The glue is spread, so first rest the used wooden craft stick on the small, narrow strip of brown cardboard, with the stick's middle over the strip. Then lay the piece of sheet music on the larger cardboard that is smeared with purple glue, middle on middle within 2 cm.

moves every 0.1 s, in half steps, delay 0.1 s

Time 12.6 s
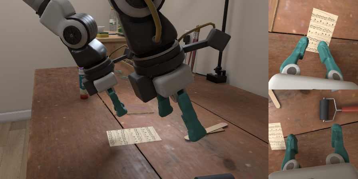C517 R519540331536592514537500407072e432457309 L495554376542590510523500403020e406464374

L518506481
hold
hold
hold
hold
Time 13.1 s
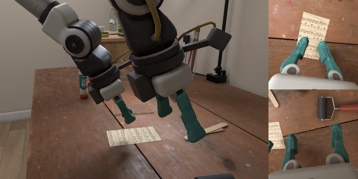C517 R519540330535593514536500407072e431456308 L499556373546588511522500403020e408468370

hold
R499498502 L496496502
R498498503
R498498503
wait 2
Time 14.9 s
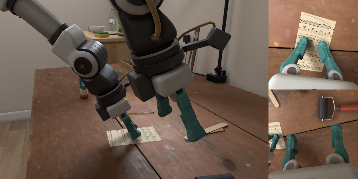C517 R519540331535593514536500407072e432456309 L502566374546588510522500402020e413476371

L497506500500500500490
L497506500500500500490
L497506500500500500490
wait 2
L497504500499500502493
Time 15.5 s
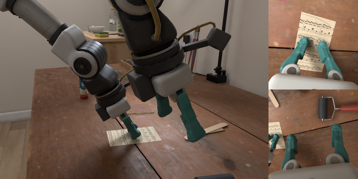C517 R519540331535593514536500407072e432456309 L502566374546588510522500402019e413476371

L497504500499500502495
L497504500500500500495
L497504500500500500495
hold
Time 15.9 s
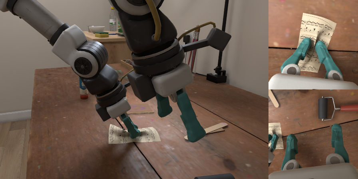C517 R519540331535593514536500407072e432456309 L502566374546588510522500402010e413476371

hold
hold
hold
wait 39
L497490500
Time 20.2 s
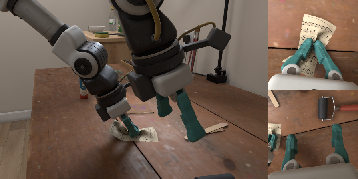C517 R519540331535593514536500407072e432456309 L502566374546588510522500402002e413476371

L497476505
L498458520
L497450542500502500500
L496460571500504500500
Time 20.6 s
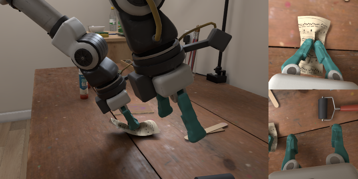C517 R519540330535593514536500407072e432456309 L502561376546588510521500402002e412474372

L497478594500508500500
L499490605500508500500
L499494605500508500500
L496498595
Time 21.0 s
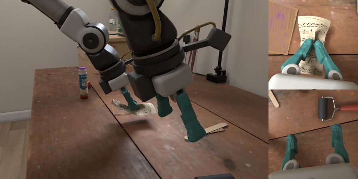C517 R519540331535593514536500407072e432456309 L502557392546588508517500402002e410470384

L496502581500504500500
L497508559
L497508542
L497506522
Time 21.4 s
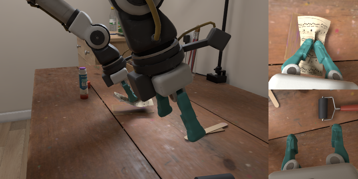C517 R519540331535593514536500407072e432456308 L501558410546588507514500401002e410472395

hold
L497498500
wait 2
L499504504
L499510509
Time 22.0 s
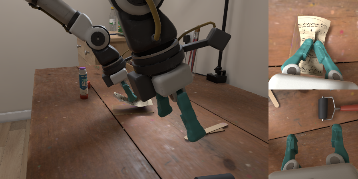C517 R519540331535593514536500407072e432456309 L501559412546588507514500401002e409473397

L498518513
L498520513500498500500
L497520508
L498514503
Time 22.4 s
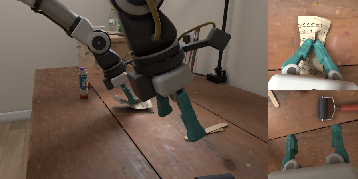C517 R519540331535593514536500407072e432456309 L501562414546588507515500401002e410476398

L497510500
L499506502498500499522
hold
L497500500
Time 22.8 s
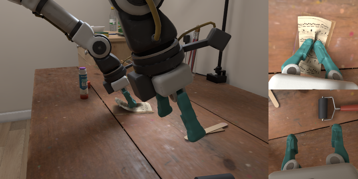C517 R519540331535593514536500407072e432456309 L501565414546588507515500401002e411478399

hold
hold
hold
hold
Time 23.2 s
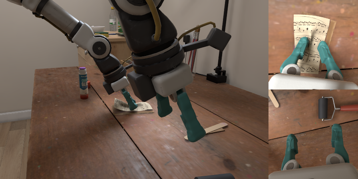C517 R519540331535593514536500407072e432456309 L501565414546588507515500401024e411478399

hold
hold
L498498499
hold
hold
L498498499
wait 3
L496484499
L491468499500500500536
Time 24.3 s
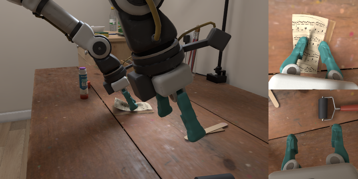C517 R519540331535593514536500407072e432456309 L501565414546588507515500401024e411478399

L485448497
L478436497
L468422497
L459416495
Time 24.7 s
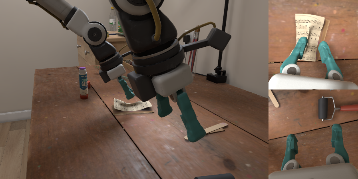C517 R519540331535593514536500407072e432456309 L499556414547588507515500401024e408470398

L453416494
L453424494
L459438495
L469454495
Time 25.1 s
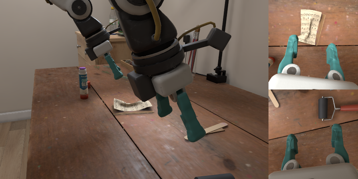C517 R519540331535593514536500407072e432456309 L490540413547588507515500401060e398456397

L482474497
hold
L497498500
hold
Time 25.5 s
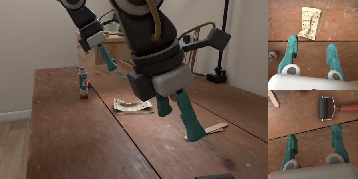C517 R519540331535593514536500407072e432456309 L486534412546588507515500401060e393452396

hold
hold
hold
hold
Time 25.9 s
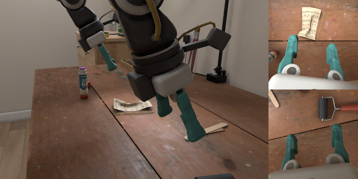C517 R519540331535593514536500407072e432456309 L486534412546588507515500401060e393452396

hold
hold
hold
hold
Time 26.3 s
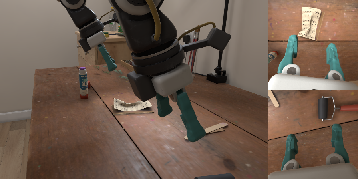C517 R519540331535593514536500407072e432456309 L486534412546588507515500401060e393452396

done
